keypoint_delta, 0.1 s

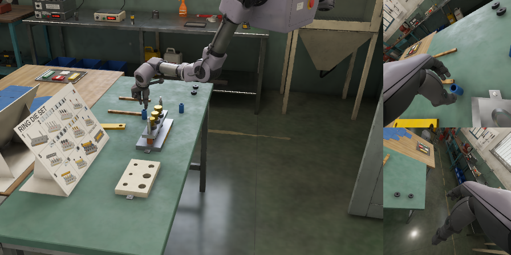R 274 492 2076, 0 100 0, -77 0 64, 96, tips 15 -12 123, 26 105 124, 5 106 125, -16 106 122, -40 102 103. L -220 786 1660, 1 100 -1, 35 -1 -94, 45, tips 15 -17 124, 23 -76 125, 5 -77 126, -11 -40 66, -27 -38 59. Base. Camera 869, 1 48 88, 100 -2 0

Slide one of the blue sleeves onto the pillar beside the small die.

R500500500t500500500 L500502499498501505501500496t500500500i500500500r500500500l500500500
